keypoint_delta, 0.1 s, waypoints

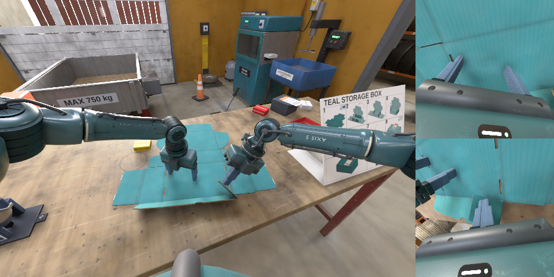R 62 432 333, -48 86 -14, 86 50 11, 0. L -93 470 393, 2 100 6, 95 0 -30, 86. Base. Head -6 38. Camera 486, 0 61 79, 100 0 0

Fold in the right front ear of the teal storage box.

R518496510500500499500500499 L499511499505500498497501502 B500500500 E504499
